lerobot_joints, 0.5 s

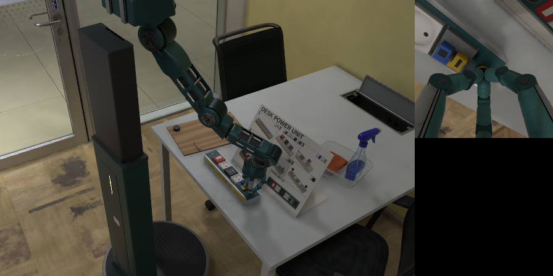R joints 61 32 39 17 -106 27, 290 -317 68, 0 -1 -100, 3 -100 1, 4, tips 0 -10 152, 9 5 152, -9 5 152. Torso joints 815. Base. Camera -669 -1160 1323, 51 60 -62, 78 -63 2
{"j1.pos": 60.9, "j2.pos": 31.8, "j3.pos": 38.6, "j4.pos": 17.4, "j5.pos": -106.3, "j6.pos": 26.8, "grip.pos": 3, "thumb_x.pos": 0.0, "thumb_y.pos": -9.9, "thumb_z.pos": 152.0, "index_x.pos": 8.6, "index_y.pos": 5.0, "index_z.pos": 152.1, "middle_x.pos": -9.2, "middle_y.pos": 5.3, "middle_z.pos": 152.2, "t1.pos": 815.1, "forward.pos": 0.0, "left.pos": 0.0, "turn_left.pos": 0.0}

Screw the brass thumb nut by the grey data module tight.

{"j1.pos": 66.7, "j2.pos": 16.7, "j3.pos": 61.2, "j4.pos": 39.8, "j5.pos": -83.5, "j6.pos": 79.5, "grip.pos": 4, "thumb_x.pos": 0.0, "thumb_y.pos": -11.9, "thumb_z.pos": 153.7, "index_x.pos": 8.9, "index_y.pos": 5.4, "index_z.pos": 153.5, "middle_x.pos": -10.4, "middle_y.pos": 6.5, "middle_z.pos": 154.0, "t1.pos": 814.1, "forward.pos": 0.0, "left.pos": 0.0, "turn_left.pos": 0.0}
